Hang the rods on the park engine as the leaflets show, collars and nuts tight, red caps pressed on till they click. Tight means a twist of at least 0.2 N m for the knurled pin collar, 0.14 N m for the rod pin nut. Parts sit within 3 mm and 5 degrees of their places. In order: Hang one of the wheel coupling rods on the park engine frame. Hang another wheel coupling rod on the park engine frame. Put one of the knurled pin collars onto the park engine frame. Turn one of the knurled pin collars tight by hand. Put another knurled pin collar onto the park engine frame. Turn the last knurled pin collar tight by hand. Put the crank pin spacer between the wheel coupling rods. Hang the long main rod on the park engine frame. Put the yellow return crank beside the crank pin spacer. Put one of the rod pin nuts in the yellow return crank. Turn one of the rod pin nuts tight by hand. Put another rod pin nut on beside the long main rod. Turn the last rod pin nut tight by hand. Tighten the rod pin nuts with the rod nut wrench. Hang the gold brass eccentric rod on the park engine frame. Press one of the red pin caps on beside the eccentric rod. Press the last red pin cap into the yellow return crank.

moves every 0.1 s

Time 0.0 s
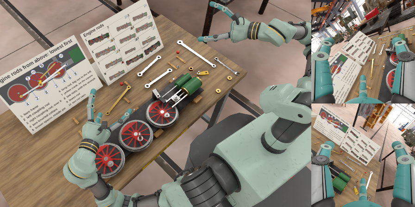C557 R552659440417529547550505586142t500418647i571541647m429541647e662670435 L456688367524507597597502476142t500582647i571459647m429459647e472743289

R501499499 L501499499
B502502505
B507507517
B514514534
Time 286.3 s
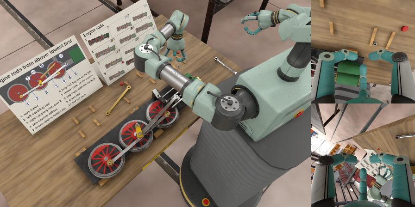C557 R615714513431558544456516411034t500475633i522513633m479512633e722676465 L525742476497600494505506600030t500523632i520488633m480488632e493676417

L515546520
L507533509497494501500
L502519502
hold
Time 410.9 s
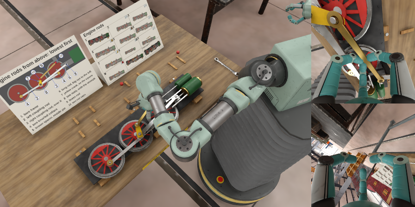C557 R679714536442558558439516422034t500475633i522513633m479512633e775676468 L492744396498600505415496553007t500518632i504495632m492495631e524693331

Lt500493495i496506496m506504495
Lt500499500i499500500m501500500
Lt500502500i501499500m499499500
L500499499t500502500i502499500m497499500
Lt500503499i503499500m496498500
L500498499t500507501i511495500m492496501
Lt500511501i519492500m489494501
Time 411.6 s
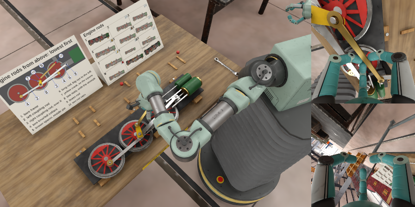C557 R679714536442558558439516422034t500475633i522513633m479512633e775676468 L492744396498600505415496553016t500522632i508493632m488492631e524693331

Lt500506500
L501498500t500500499i510496500
Li502499500
Lm498500501
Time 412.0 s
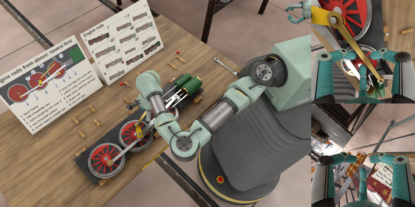C557 R679714536442558558439516422034t500475633i522513633m479512633e775676468 L492744396498600505415496553036t500527633i523486632m479488632e524692331

Li499501500
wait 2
L500491499e499500501
L501482500e498497501
L502469504502501500500e495493504
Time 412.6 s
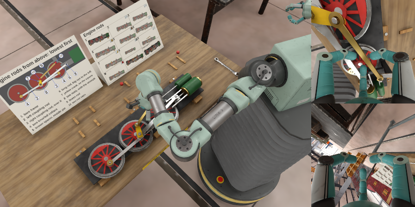C557 R679714536442558558439516422034t500475633i522513633m479512633e775676468 L492742396498600505415496553035t500526632i522487632m478488633e524692331

L505460511505502501500m501500499
L511458525514505504500t500498499i497502499m504502498
L517461540523508507500t500498500i499501500m501500500
L521472552530511510500t500497499i496502498m504502498e509539504
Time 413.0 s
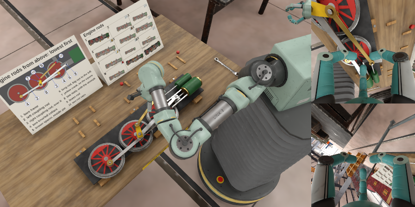C557 R679714536442558558439516422034t500475633i522513633m479512633e775676468 L494729404495598517418486555032t500524632i521488632m480489632e523692332

L524483559534512513500t500501501i500500501m499499501e514554508
L525494563534512514500t500500501e517561512
L526500566533512514500e518562516
L527505569528512514500e513555523
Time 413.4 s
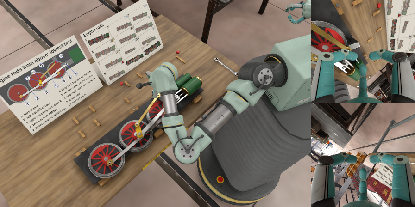C557 R679714536442558558439516422034t500475633i522513633m479512633e775676468 L502725424486584552430454555032t500524633i520488633m480488632e528710335

L527509570523511514500e504539525
L527512571516511513500e489515526
L526513568510510512500e473488526
L522512555504508509500e466472525
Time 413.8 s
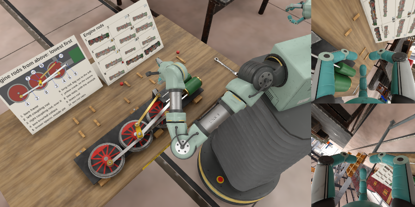C557 R679714536442558558439516422034t500475633i522513633m479512633e775676468 L510729448482569570445434551032t500524633i520488633m479488632e525717343

L517510540500506506500e467468523
L510508527498504504500e465449519
L508506523497503503500e461428521
L509507522497504502500e462421526
